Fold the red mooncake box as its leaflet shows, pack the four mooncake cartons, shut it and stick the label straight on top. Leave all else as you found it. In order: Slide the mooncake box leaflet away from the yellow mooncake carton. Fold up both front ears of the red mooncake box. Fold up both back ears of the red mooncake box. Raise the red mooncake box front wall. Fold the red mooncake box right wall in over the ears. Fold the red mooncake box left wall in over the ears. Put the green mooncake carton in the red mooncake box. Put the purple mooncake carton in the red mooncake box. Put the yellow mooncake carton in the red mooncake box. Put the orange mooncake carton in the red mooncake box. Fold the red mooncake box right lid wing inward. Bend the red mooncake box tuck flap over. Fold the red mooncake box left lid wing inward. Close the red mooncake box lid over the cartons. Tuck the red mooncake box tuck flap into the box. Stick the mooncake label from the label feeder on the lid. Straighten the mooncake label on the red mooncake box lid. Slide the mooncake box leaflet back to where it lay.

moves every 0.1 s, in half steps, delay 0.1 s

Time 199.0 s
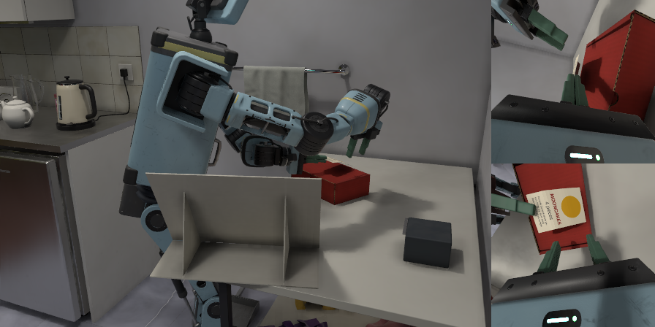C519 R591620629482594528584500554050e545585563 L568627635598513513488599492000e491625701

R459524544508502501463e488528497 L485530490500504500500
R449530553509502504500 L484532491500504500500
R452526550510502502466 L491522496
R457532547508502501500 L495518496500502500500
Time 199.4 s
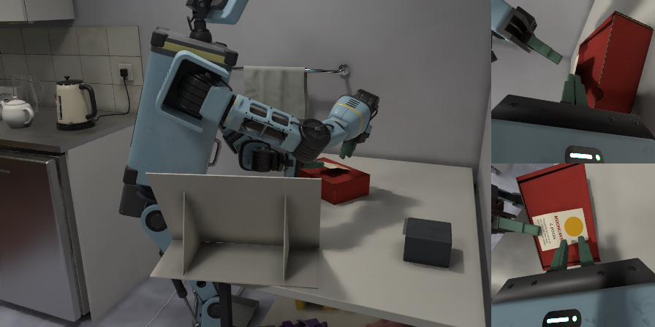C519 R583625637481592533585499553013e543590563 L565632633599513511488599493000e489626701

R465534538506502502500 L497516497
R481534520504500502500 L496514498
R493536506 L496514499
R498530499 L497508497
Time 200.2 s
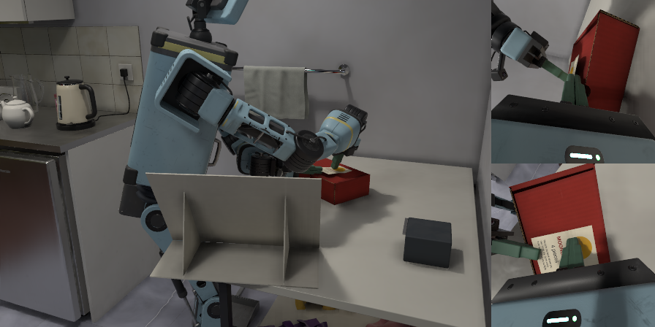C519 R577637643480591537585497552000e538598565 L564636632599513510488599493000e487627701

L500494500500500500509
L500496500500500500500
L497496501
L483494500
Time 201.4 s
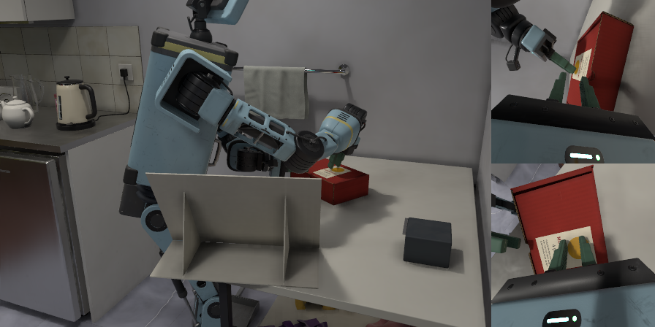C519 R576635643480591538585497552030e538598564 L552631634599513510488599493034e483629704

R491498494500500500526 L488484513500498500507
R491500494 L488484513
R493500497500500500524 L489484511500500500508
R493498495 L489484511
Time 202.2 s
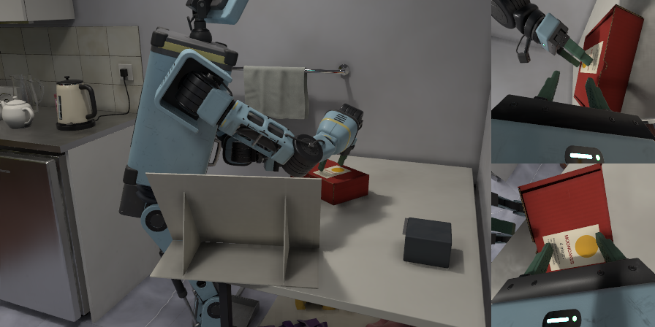C519 R573636641480591538585497552082e537600561 L548625638599512510488599493050e482629708

R500516500
R500512500
hold
hold
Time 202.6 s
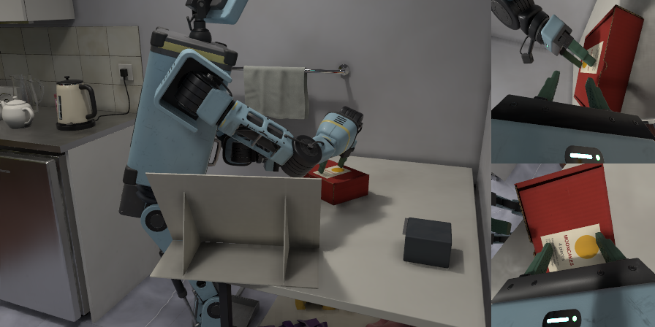C519 R573637641481591538585496552082e536601561 L548625638599512510488599493050e482628708

hold
L500500500
hold
R501490496 L499494504500500500503
R508454490497500501500 L495482513
R522426477496500500503 L490472520e506492517
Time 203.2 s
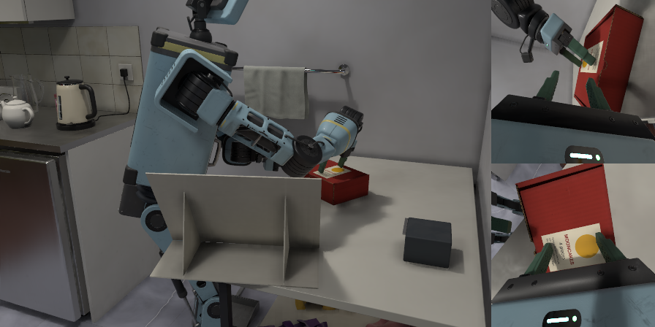C519 R573636641480591537585497552082e536601561 L548624638599513510488599493053e481629708

R534428458494500500500 L487470521
R546442441494502500500 L488472519500500500504
R552450435494500500500 L491470518
R552456435492500499505 L490472520500500500503
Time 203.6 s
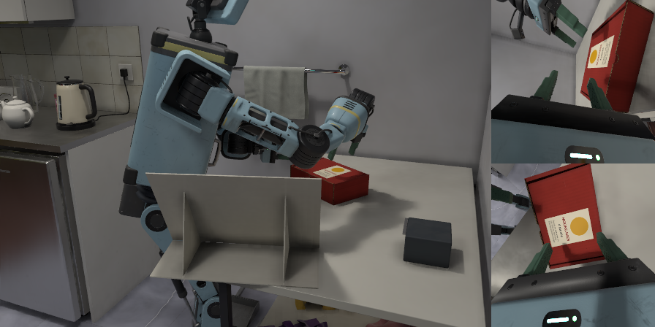C519 R582621631481592534586498552085e541593558 L545618643599512510488599493057e482627712

R549458438492500499500 L490474520
R536468454494500498500 L492480514
R521482474 L494488509
R509494489
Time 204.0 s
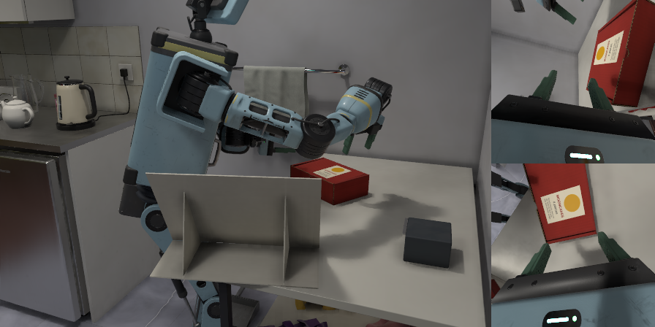C519 R590613620482594530585499552090e545585555 L543613646599513510488599493060e481626715

hold
hold
hold
B496500498
B485502492
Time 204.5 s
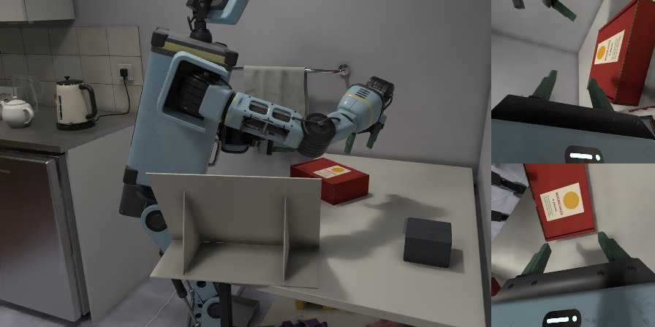C519 R591613619483594530585499552090e545584554 L543612646599512510488599493060e481626715

B469505485
B455508479
B447509476
B447509475
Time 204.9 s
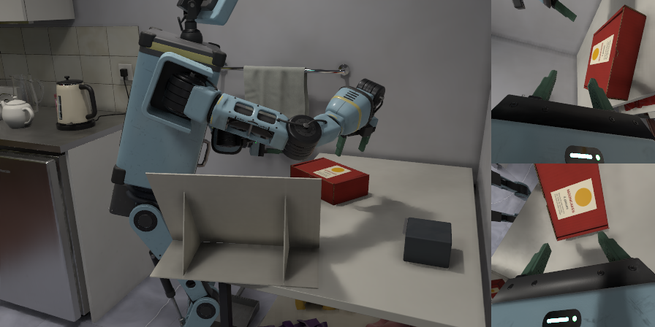C519 R580613613483594530587500549090e530584551 L533613643599513506488599493060e473626714

B453507477
B464505482
R504504499499500502500 B479503490
hold
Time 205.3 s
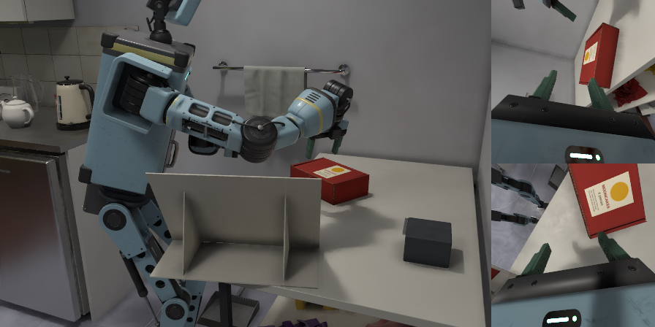C519 R557612605486594531591499543090e504584546 L512612638599512499488599494060e458626712

hold
hold
R500500500
hold
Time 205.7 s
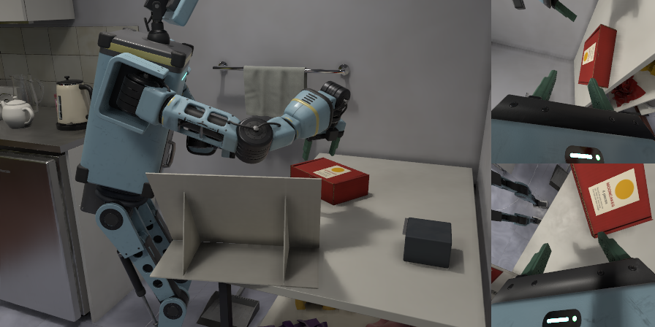C519 R556613605485594531591500542090e503584546 L512613638599513499487599494060e457626713

hold
hold
hold
hold
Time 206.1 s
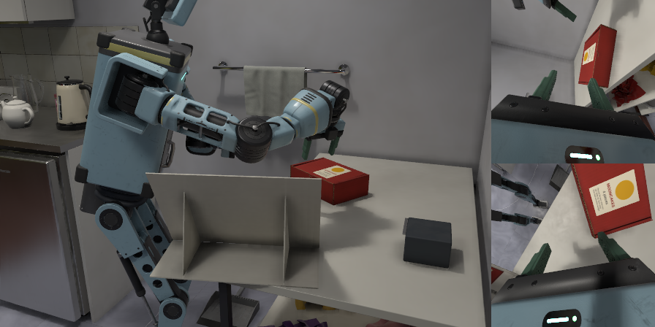C519 R556613605486594531591500542090e503584546 L511613638599512499488599494060e457626713

hold
E494500
E474500
E444501
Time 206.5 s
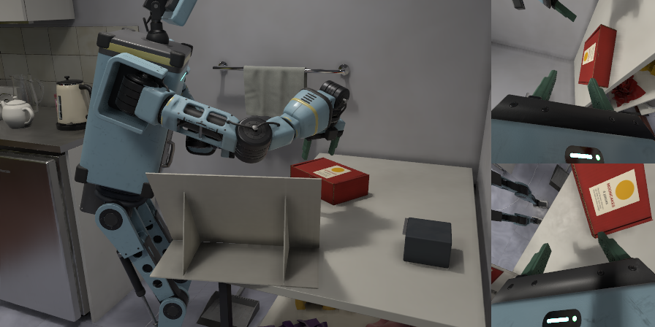C519 R556613605486594531591500542090e503584546 L511613638599512499488599494060e457626713

E411501
E382501
E363501
E356501
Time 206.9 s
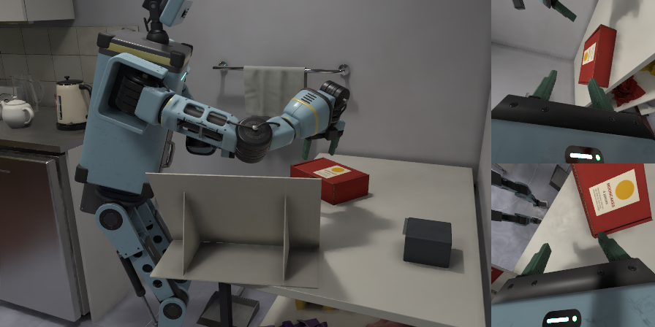C519 R556613605486594531591500542090e503584546 L511613638599512499488599494060e457626713

E360501
E377501
E404500
E439500
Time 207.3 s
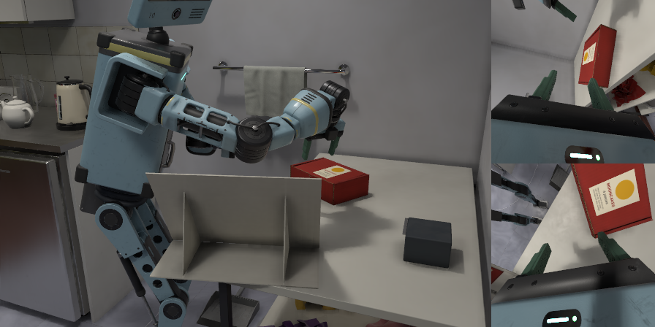C519 R556613605486594531591500542090e503584546 L511613638599512499488599494060e457626713

hold
hold
hold
hold
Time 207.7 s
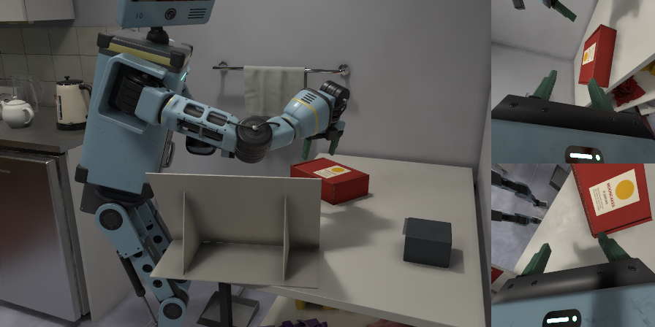C519 R556613605486594531591500542090e503584546 L511613638599512499488599494060e457626713

hold
hold
R502464473502508501500e503472469
R503430444502516504497e503444442
R503412432502518504500e501430435
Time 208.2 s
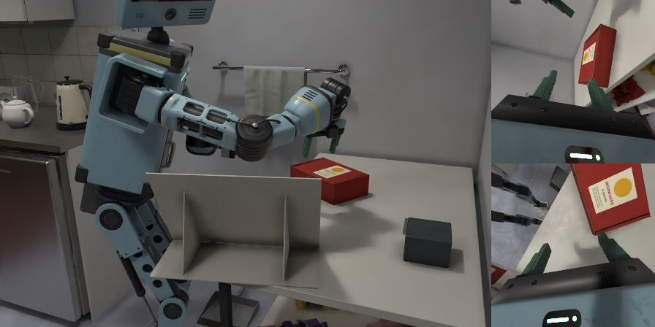C519 R556608601486594532592500539090e503582543 L511613638599513499487599494060e457627713

R500416432502518504500e495434441
R498418432502522507500e490438441
R493418431502524507497e484440442
R489420430502524507500e478442442
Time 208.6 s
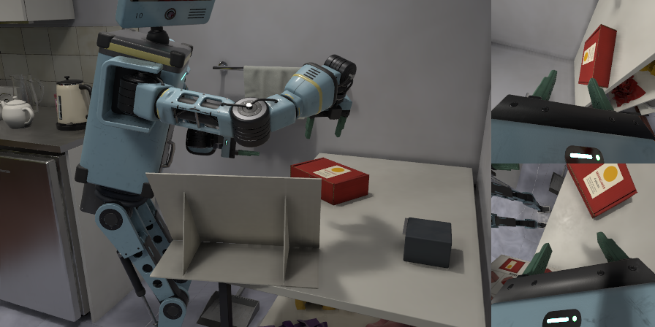C519 R556589586488593535597504524084e502567530 L511613638599513499487599494060e457626713

R485420429505526507500e473446443
R475428428503530508500e467462443
R465436430503534508496e460470439
R458446432503536508500e452476436
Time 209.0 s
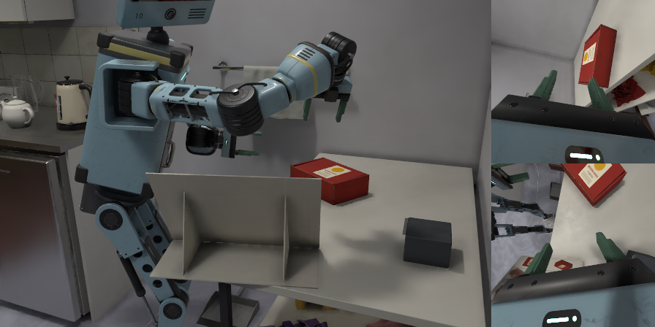C519 R551573571490591540600509504080e496557517 L511613638599512499488599494060e457626713

R454454437505536510500
R450466441504534511500
R447472445502534510496
R445484450503536508500
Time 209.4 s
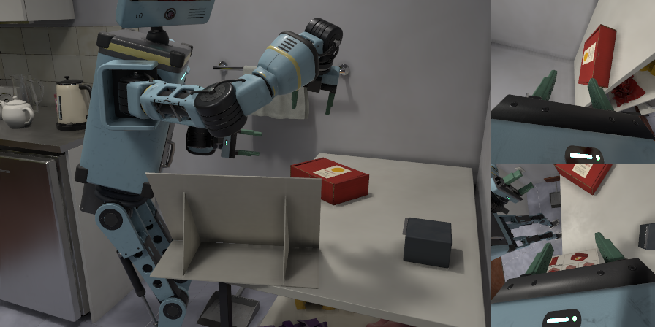C519 R541564558495589544596516478076e485553504 L511613637599512499487599494060e457626713

R441492455505536510500
R441502458505534510500
R442506461505534510496
R440510462505536510500
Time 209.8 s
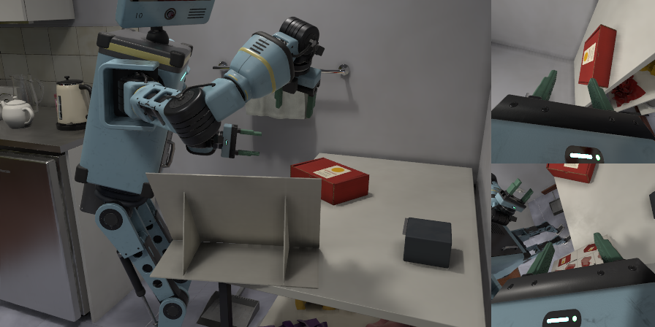C519 R528563548502588548586523454072e471554492 L511613637599512499488599494060e457626713

R442512463502536510500
R442516463502534510500
R443520465505534510496
R445524463505534510500
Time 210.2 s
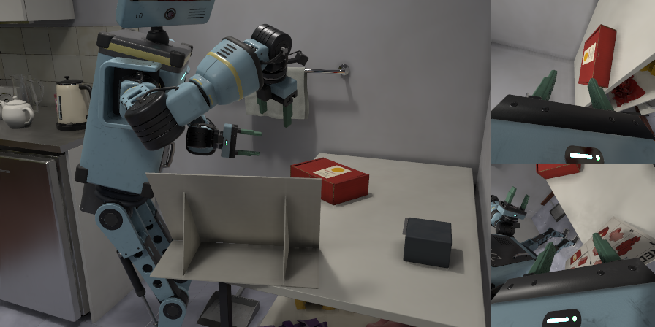C519 R516566540508587548568530434068e452554483 L511613638599512499488599494060e457626713

R446524464505536510500
R448524466503536508500
R449526464502534510497
R453526463504534511500e412486501
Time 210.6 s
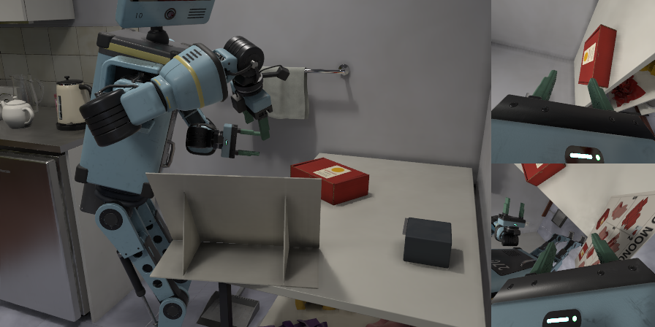C519 R504572532516586548546537419065e431551479 L511613637599512499488599494060e457626713

R457526461505536510500e418492506
R460526461503536508500e420488510
R460524461503534508497e425484514
R465524457502536510500
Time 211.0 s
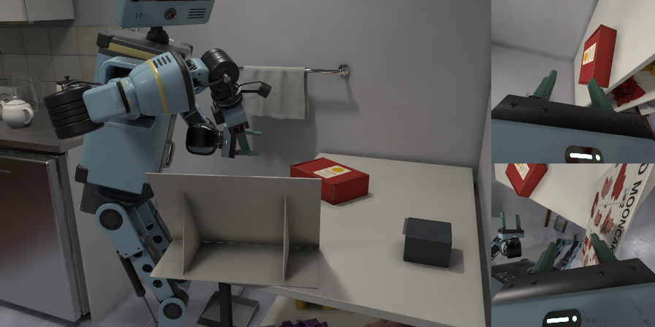C519 R496578524522586546520542411062e413548480 L511612637599512499488599494060e457626713

R471520454502536510500
R474518457503534508500
R478516461503530508500
R485510474502520507500
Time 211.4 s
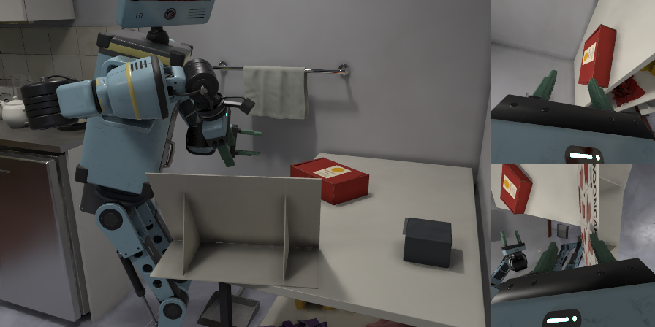C519 R489582514528587542494545411062e400545484 L511613638599512499488599494060e457626713

R495506488500508503497
R498502496500502500497
hold
R500500500
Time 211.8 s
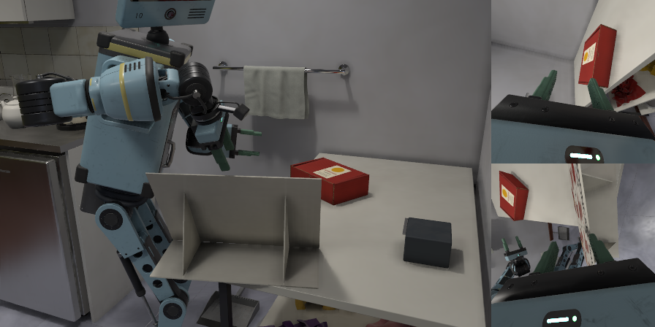C519 R488583512529587541487545412059e396543485 L511613638599512499487599494060e457626713

hold
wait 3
R496522483500500500497
R493546471500500500496
R497550479
